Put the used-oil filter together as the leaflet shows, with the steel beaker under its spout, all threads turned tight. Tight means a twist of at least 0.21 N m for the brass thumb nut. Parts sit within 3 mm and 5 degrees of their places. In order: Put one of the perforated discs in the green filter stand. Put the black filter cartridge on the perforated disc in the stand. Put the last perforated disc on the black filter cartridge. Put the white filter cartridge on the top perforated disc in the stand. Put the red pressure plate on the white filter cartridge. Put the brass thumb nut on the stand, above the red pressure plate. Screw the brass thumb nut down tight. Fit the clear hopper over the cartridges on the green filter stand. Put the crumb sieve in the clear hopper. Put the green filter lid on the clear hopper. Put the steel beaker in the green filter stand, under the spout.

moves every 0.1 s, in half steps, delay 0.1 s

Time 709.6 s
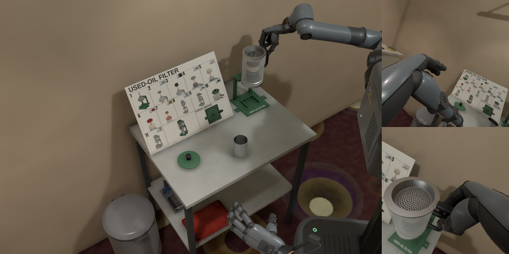C545 R565746603477596482436499577010t516531624i525558624m506558624r487540567e678727580 L532745406492531595593537496096t517513622i529394623m506393625r482393621e644736345

Rt501504498i500499499m500498499r500500499
Rt501508498i500497499m500497498r500500497
Rt501510497i500495499m500496498
R501500498500502500500r500500497
R503500497500506500500m500495498r500500497e504494500
R504500495500510500500t501509498i500495498r500500497
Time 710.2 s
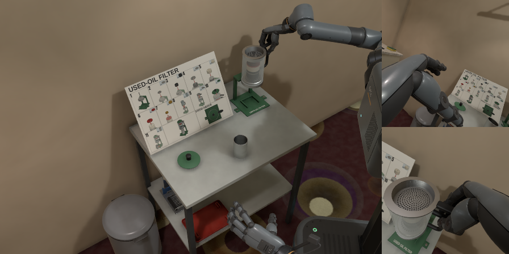C545 R565746603477596482436499577008t517533623i524557624m506557624r487540564e678727580 L532745406492531595593537496096t517513622i529394623m506393625r482393621e644736345

R505498493500512500500r500500497
R506500492500512500500r500500497
R505500493500510500500
R504500495500506500500r500501498
